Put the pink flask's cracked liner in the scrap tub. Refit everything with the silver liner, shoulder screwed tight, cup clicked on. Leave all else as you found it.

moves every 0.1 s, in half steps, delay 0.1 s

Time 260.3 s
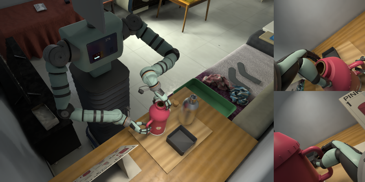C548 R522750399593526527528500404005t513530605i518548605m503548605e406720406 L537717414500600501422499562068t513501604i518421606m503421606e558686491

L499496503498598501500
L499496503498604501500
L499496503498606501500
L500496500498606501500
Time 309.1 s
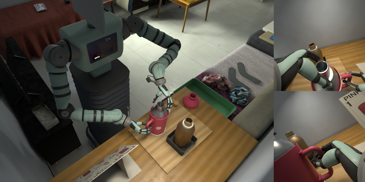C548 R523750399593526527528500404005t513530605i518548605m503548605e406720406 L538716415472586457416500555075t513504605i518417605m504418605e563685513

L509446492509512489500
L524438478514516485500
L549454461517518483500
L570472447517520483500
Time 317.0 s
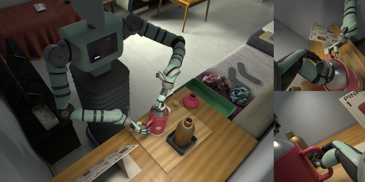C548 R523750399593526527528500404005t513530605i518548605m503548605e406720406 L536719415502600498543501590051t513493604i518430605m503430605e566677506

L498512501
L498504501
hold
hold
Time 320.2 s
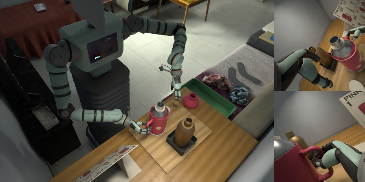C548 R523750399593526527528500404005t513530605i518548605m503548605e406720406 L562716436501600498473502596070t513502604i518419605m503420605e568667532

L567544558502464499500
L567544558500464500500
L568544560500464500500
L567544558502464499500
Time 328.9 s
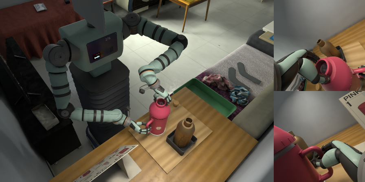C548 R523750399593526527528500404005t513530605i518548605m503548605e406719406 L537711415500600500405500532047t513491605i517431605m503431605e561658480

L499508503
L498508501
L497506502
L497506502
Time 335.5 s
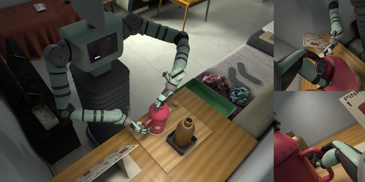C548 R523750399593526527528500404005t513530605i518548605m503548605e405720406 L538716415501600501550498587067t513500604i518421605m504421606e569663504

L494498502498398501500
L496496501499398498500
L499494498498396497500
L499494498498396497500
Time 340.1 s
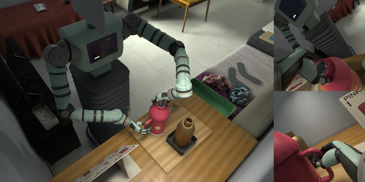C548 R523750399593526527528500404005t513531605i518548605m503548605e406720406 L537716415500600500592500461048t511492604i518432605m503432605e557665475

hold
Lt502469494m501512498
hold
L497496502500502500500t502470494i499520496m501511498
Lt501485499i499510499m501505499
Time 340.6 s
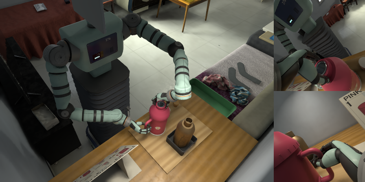C548 R523750399593526527528500404005t513531604i518548605m503548605e405720406 L537716415500600500590500456048t511493604i519432605m503432605e557664474

Lt499500500i500499500m499500500
Rt499501500 Lt500501500m500499500
L499498503t500501500i500498500m500498500
Lt500501500i500498500m500498500
Lt500502500i500497500m500496500
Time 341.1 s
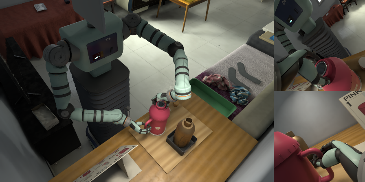C548 R523750399593526527528500404005t512531605i518548605m503548605e405720406 L537716415500600500590500456054t511496604i518430605m503430605e557664474

Lt501507500i500492500m500491500
Rt500501499 Lt501506500i500492500
Lt501503500
Rt501500499 Li499498500
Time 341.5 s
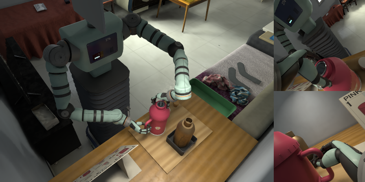C548 R523750399593526527528500404004t512531604i518548605m503548605e406720406 L537716415500600500590500456068t512502604i518422606m503422606e557664474

Rt501500500 L498496501500490500500
L498496501500476500500
L497498502500456500500
L498498504499434498500t500499500
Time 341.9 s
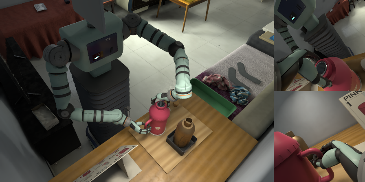C548 R523750399593526527528500404005t513531604i518548605m503548605e406720406 L537716415500600501596500474068t512501604i517421606m503421605e559665478

L499496503499416498500
L499496503498404501500e535502578
Rt500500501 L499498503498398501500
L499498503498396501500
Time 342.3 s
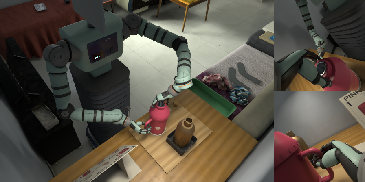C548 R523750399593526527528500404005t513531604i518548605m503548605e405720406 L537716415501600501590499543067t512500604i517421606m503421605e566666494

L498498501498396501500
Rt500500499 L497496502498396501500
Rt500500499 L497496502499398498500
L496498501499398498500
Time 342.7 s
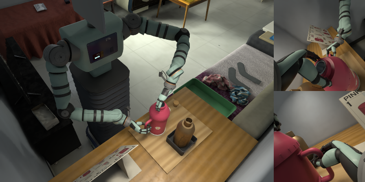C548 R523750399593526527528500404005t513531604i518548605m503548605e406720406 L538716416501600502533498594067t512500604i517421606m503421605e570659504

L496496501497396499500
L497496499497396499500
L499496498499396498500
L497496499498394497500
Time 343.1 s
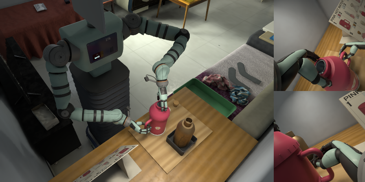C548 R523750399593526527528500404005t513530604i518548605m503548605e406720406 L537716416499600501455498590067t512500604i517421606m503421605e568662498

L497496499499402496500
L497494499501414497500
L497494499501430497500
L498496501501450494500
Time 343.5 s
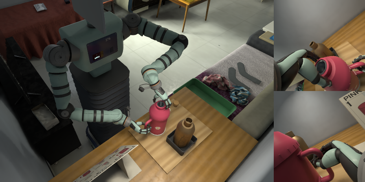C548 R523750399593526527528500404005t513530604i518548605m503548605e406720406 L537716415499600500410499543067t512500604i517421606m503421605e563660483

L499496503502470496500
hold
hold
hold
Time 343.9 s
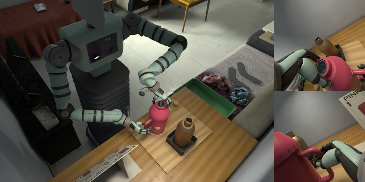C548 R523750399593526527528500404005t513530604i518548605m503548605e406720406 L537716415500600500405500531067t512500604i517421606m503421605e561658479

Lt500497500i500502500m500503500
Lt500495500i500504500m500505500
Lt500495500
Lt500495500i500504500m500505500
Lt500495500i500504500m500505500
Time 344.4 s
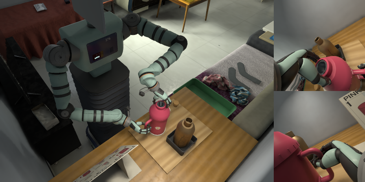C548 R523750399593526527528500404005t513530604i518548605m503548605e406720406 L537716415500600501405500531058t512496604i517425606m503426605e561658479

Lt500495500i500504500m500505500
Lt500496500i500499500m500505500
Lt500494500i500503500m500502499
Lt501483499i500511500m500505499
Lt502472495i500518498m501510498
L498498501500502500500t502470494i500519498m501511498
L498498501500516500500t502470492i500520497m501513497
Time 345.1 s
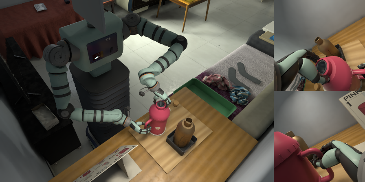C548 R523750399593526527528500404005t513530604i518548605m503548605e406720406 L537716415500600501405500532049t513490605i518428606m503430605e561658479

L498498501500534500500i499520497
L499498503498556501500t501470493
L498498504498574501500
L498498504500590500500
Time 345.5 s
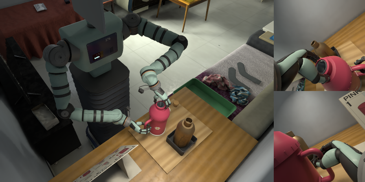C548 R523750399593526527528500404006t513530604i518548605m503548605e406720406 L537716415500600500420500560048t514490605i518428605m503430605e565663490

L498500504501602502500
Rt500501500 L498500504499606503500
L498500504499606503500
L499500503501606502500
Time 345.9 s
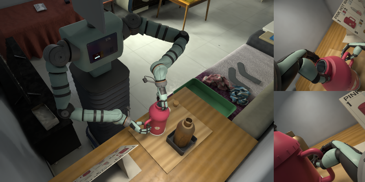C548 R523750399593526527528500404006t513530604i518548605m503548605e406720406 L537716415501600501485499599048t514490605i517428605m503430605e569662504

Rt500502500 L498500501499604503500t499470493m501512498
L500500500499604503500
L499500498501604502500
L497498499501604502500
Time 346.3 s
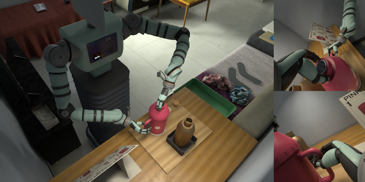C548 R523750399593526527528500404006t513530605i518548605m503548605e406720406 L538716415502600500560499580048t513490605i517428605m503430605e569662501

L497498502502604503500
Rt500502500 L497498502501606502500
L496498501500604500500
L496498501502592499500
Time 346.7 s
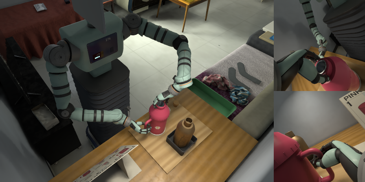C548 R523750399593526527528500404006t513530605i518548605m503548605e406720406 L538716415500600500599500511048t512490605i517428605m503430605e563665485

Rt500503499 L497498502502578499500
L497498502502560499500
L497496502502540499500
Rt499503499 L498496504502520499500
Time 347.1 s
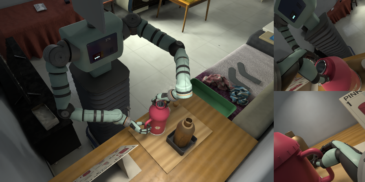C548 R523750399593526527528500404005t513530605i518548605m503548605e406720406 L537716415500600500591500459048t512490605i517428605m503430605e557664474

hold
hold
Lt501479496i500514499m501509499
Lt500494500i500504500m500503500
Lt500501500i500499500m500499500
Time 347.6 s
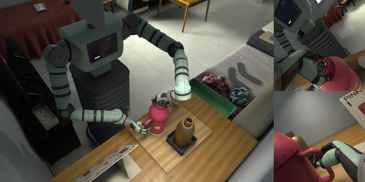C548 R523750399593526527528500404004t512531604i518548605m503548605e406720406 L537716415500600500589500454052t512492605i518427605m503429606e556664473

Lt500501500i500499500m500499500
Rt500501499 Lt500501500i500498500m500498500
Lt500501500i500497500m500497500
Lt501507500i500494500m500494500
Lt501509500i500492500m501492500
Lt501507500i500495500m501495500
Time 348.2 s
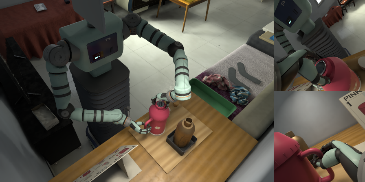C548 R523750399593526527528500404004t513531604i518548605m503548605e406720406 L537716415500600501589500454064t512498605i518421605m503423606e556664473

Rt500500501 Lt500503500i500499500
L498498501500496500500i500502500
L498498501499484498500t500499500
L497498502499466498500
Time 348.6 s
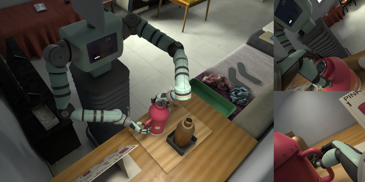C548 R523750399593526527528500404005t512530605i518548605m503548605e406720406 L537716415501600500591500459068t512501605i518421605m503420606e557664474

L497496502500444500500
L499496503500426500500
L499498503498410501500e536502570
L499498503498400501500
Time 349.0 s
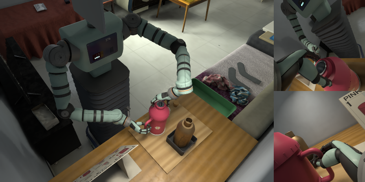C548 R523750399593526527528500404005t512531605i518548605m503548605e405720406 L537717415501600501599499513067t512500605i518421605m504420606e564665487

L499496503498396501500
L498496501497396499500
Rt500500499 L498498501499396498500
L497496502500396500500
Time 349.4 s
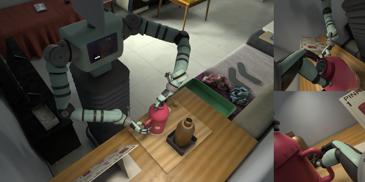C548 R523750399593526527528500404005t512531605i518548605m503548605e405720406 L538717415501600501560498580067t512500605i518421605m504420606e569661502

L496496501498398501500
L496496501497400499500
L496496501497398499500
Rt500500501 L497496499498396497500
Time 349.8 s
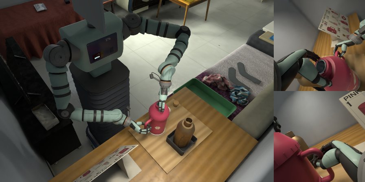C548 R523750399593526527528500404005t513531604i518548605m503548605e406720406 L537717416499600501486499599067t512500605i518421605m504420606e569659502

L499496498498396497500
L499496498499396498500
L497496499501406497500
L497496499502418496500
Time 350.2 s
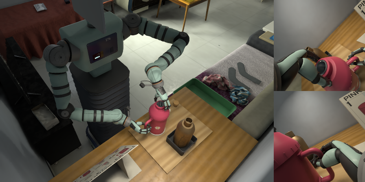C548 R523750399593526527528500404005t512530605i518548605m503548605e406720406 L537716415498600500421499561067t512500605i518421605m504420606e565660488

L497496499502438496500
Rt500500499 L498496501502460496500
L499496503501480497500
hold
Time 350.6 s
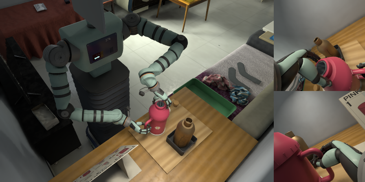C548 R523750399593526527528500404005t512530604i518548605m503548605e406720406 L537716415500600500405500532067t512500605i518421605m504420606e561657479

L498498504502498499500
hold
hold
hold
hold
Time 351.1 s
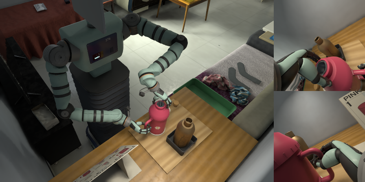C548 R523750399593526527528500404005t513530604i518548605m503548605e405720406 L537716415500600500405500531067t512500605i518421605m504420606e561657479

Lt500496500i500504500m500504500
hold
Lt500496500i500504500m500505500
Lt500496500i500504500m500505500
Lt500496500i500504500m500505500
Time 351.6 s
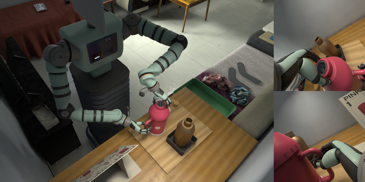C548 R523750399593526527528500404005t513530604i518548605m503548605e405720406 L537716415500600500405500531058t513496605i518426605m504426606e561657479

Lt500496500i500504500m500505500
Lt500496500i500505500m500505500
Lt500501500m500505500
Lt500495500m500502499
Lt501480498i500511499m500506499
Lt502467494i499519497m500509498
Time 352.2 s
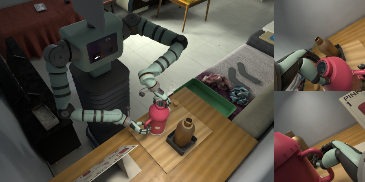C548 R523750399593526527528500404005t513530604i518548605m503548605e406720406 L537716415500600500405500531050t513493605i518431605m504431605e561657479

Lt503464491i499522496m500512497
L498498501t503463490i499524495m500514497
L500502500t503464490
L500502500500508500500
L499502503500522500500m501513497
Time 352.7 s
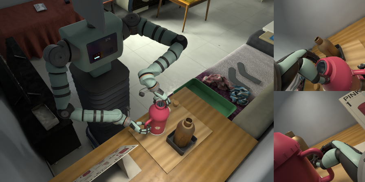C548 R522750399593526527528500404005t513530604i518548605m503548605e406720406 L537716415500600500405500532047t513491605i517431605m503432605e561657479

L499502503500540500500
L498502501500560500500
L498504504501578502500
Rt500501501 L498504504501590502500
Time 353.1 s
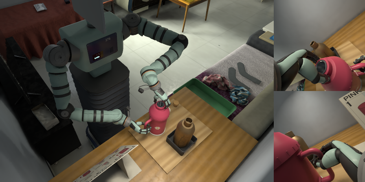C548 R523750399593526527528500404006t512530604i518548605m503548605e406720406 L537717415501600501423500563047t514491605i517431605m503432605e566661490

L498504504499596503500t500465490i500525495
L498504504499600503500
L498504504499600503500
Rt501502499 L498504504501600502500
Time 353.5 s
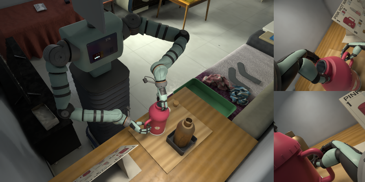C548 R523750399593526527528500404006t512529605i518548605m503548605e406720406 L537717415501600501485499599047t514490605i517430605m502432605e569660503

L498504504501598502500
L499504503499598503500
L501504502499598503500
L499502503501598502500
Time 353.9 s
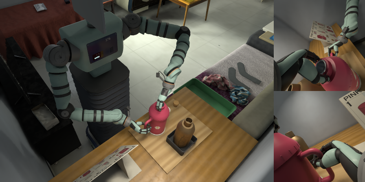C548 R523750399593526527528500404006t513530605i518548605m503548605e406720406 L537717415501600500556499583047t513490605i517430605m503432605e569660501

L498502501501594502500t500465491
Rt500502499 L498502501501586502500
L498502501500570500500
L499502503500550500500
